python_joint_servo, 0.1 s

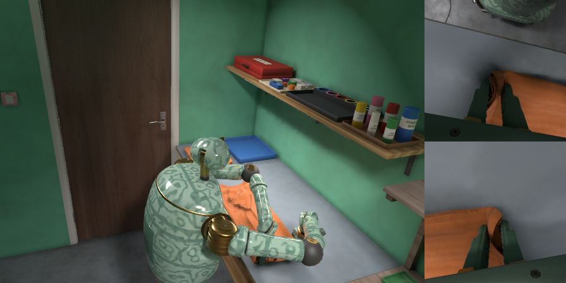R joints 96 29 -101 86 -116 85 32, 548 -126 15, 1 9 -100, 2 -100 -9, 17. L joints 104 -15 -111 91 118 -87 130, 349 -112 15, 0 9 -100, 0 100 9, 18. Torso joints 251. Base. Camera -287 -1055 1107, 33 85 -42, 94 -34 5
right.servo_j([1.672, 0.505, -1.761, 1.508, -2.030, 1.480, 0.559])
right.gripper.move(0.017)
left.servo_j([1.807, -0.254, -1.941, 1.583, 2.065, -1.517, 2.262])
left.gripper.move(0.018)
torso.move(0.251)
base.move(0.000, 0.000, 0.000)

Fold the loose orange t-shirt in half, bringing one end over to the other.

right.servo_j([1.668, 0.496, -1.760, 1.504, -2.031, 1.479, 0.564])
right.gripper.move(0.014)
left.servo_j([1.807, -0.242, -1.944, 1.595, 2.059, -1.513, 2.262])
left.gripper.move(0.015)
